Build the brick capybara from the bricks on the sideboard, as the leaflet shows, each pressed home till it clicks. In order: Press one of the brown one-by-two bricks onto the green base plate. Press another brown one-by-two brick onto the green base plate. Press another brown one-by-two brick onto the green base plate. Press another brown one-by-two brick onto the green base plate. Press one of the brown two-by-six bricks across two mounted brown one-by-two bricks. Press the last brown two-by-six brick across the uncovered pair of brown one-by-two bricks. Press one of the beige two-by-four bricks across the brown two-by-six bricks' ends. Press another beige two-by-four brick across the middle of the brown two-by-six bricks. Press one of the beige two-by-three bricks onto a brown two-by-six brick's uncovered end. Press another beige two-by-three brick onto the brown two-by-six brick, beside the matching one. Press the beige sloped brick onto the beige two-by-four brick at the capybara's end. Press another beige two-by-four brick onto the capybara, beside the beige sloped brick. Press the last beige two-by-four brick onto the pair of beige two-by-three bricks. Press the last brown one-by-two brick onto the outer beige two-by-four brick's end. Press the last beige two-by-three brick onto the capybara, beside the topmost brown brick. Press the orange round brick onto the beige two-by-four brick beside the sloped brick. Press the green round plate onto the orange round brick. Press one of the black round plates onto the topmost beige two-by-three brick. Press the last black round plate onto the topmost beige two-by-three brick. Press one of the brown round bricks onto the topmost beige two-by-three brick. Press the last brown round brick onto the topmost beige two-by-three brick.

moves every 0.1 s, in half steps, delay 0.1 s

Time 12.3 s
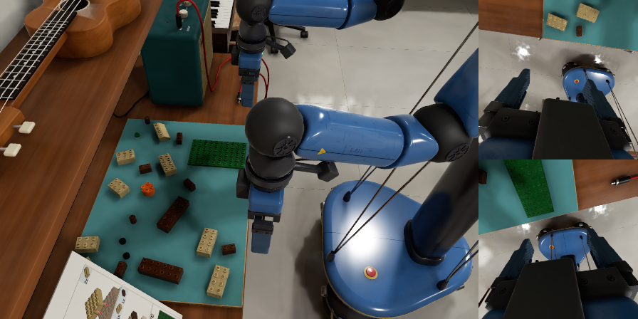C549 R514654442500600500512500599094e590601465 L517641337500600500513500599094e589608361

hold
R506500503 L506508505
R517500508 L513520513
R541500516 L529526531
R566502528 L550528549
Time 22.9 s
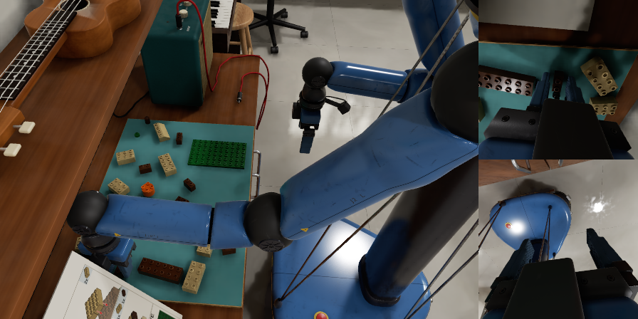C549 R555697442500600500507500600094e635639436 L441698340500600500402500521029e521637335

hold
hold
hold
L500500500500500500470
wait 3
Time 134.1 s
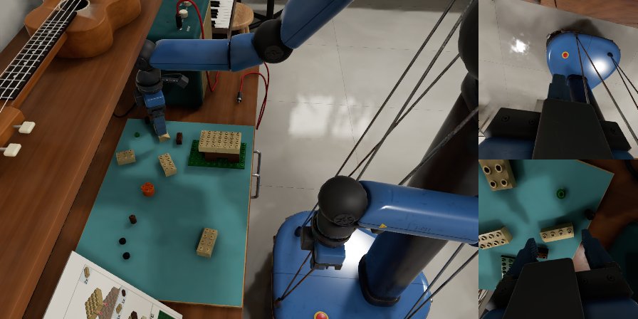C549 R448690449500600500462500593078e527618444 L547679335500600500507500600000e627621328

R504528499
R502526500
R500520500
R500514500
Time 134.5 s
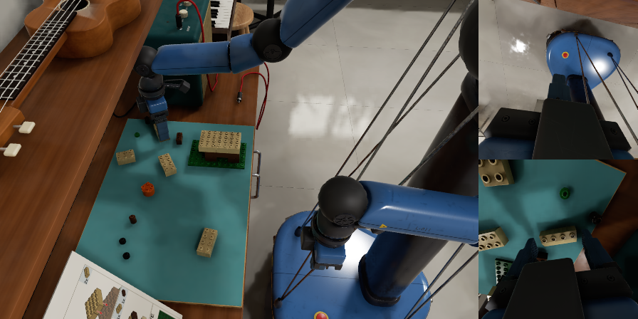C549 R449696449500600500459501591078e525617444 L547679335500600500507500600000e627621328

R500508500
R500504500
hold
hold
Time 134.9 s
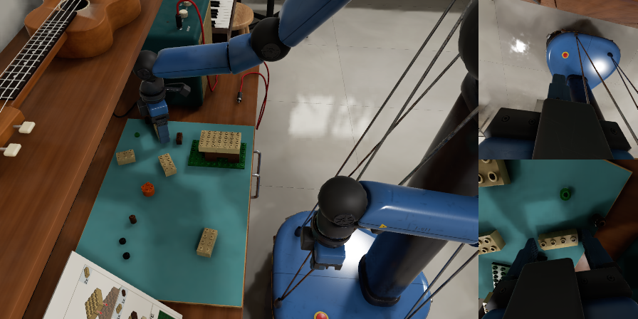C549 R449698449500600500459500591078e525616444 L547679335500600500507500600000e627621328

R500500500500500500474
hold
hold
hold
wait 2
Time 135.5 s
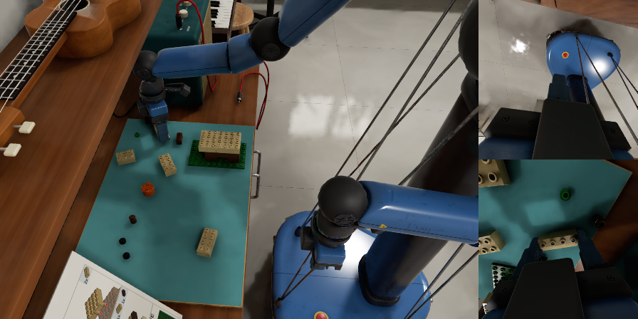C549 R449698449500600500459500591062e525616444 L547679335500600500507500600000e627621328

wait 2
R500486500
R500470498
R507460491500502500500
R517454482500506500500
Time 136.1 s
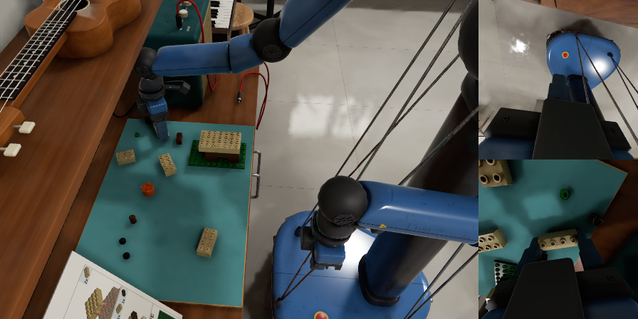C549 R449695449500600500459500591062e526617444 L547679335500600500507500600000e627621328

R536452465500512500500
R558452450500518500500
R578454449500522498500
R594458454500524498500
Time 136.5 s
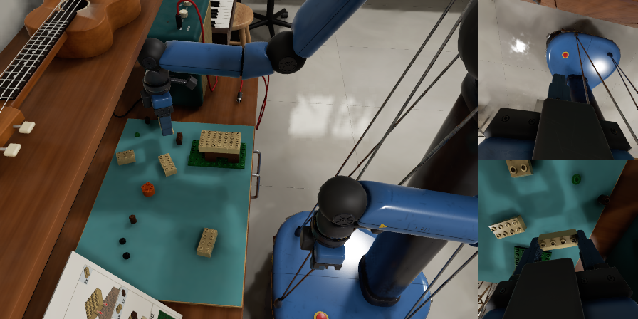C549 R456684442499600500467500594062e537625440 L547679335500600500507500600000e627621328

R603468463500524498500
R607478472498526498500
R607490478498526498500
R606500482500524498500
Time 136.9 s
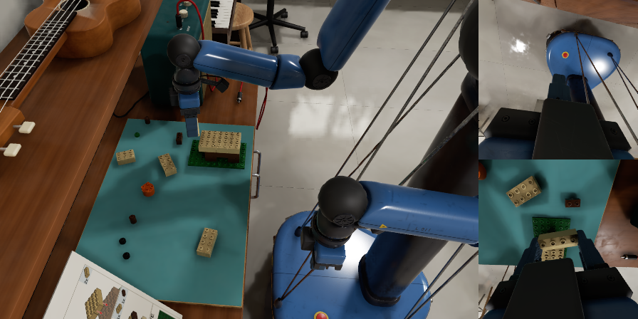C549 R478677433499600500486500599062e557633438 L547679335500600500507500600000e627621328

R598508480500524498500
R584514480498520498500
R557514484498514500500
R532512491500508500500 L500500500
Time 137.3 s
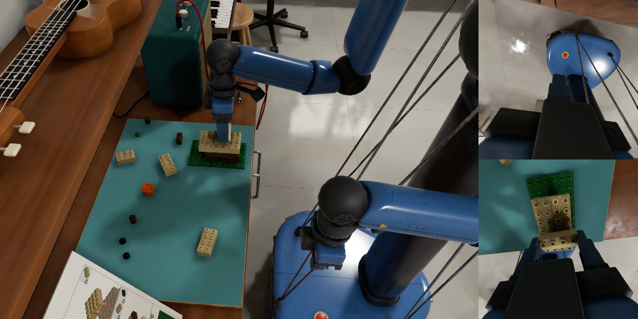C549 R499678429500600500503500600062e576637439 L547679335500600500507500600000e627621328

R515508496
hold
hold
hold
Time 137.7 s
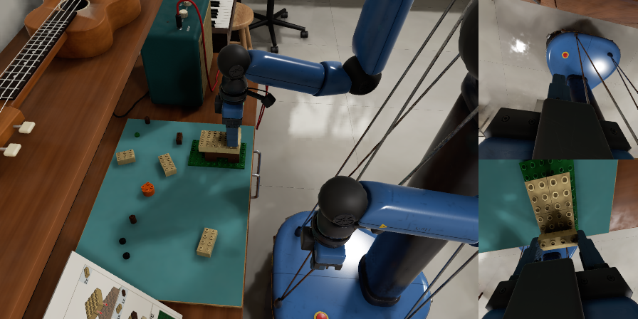C549 R503680428500600500506500600062e581637439 L547679335500600500507500600000e627621328

R500504500
R500508500
R500508500
R500506500
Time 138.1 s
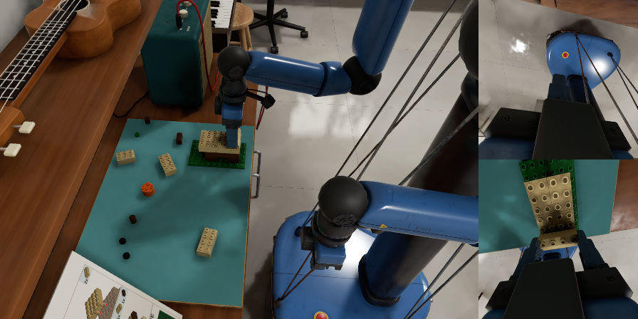C549 R503681428500600500506500600062e581637440 L547679335500600500507500600000e627620328

R502504500
hold
hold
R504504501
R506502501
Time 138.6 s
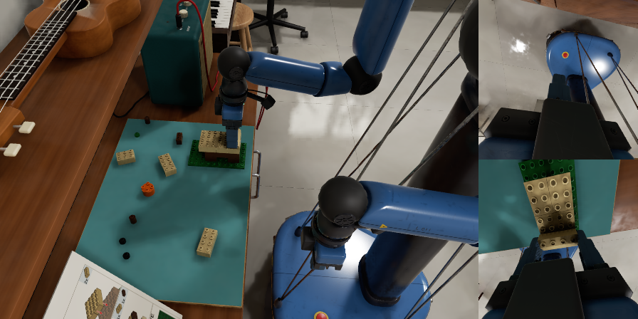C549 R503681428500600500506500600062e581637440 L547679335500600500507500600000e627620328

hold
R502502500
R500502500
hold
hold
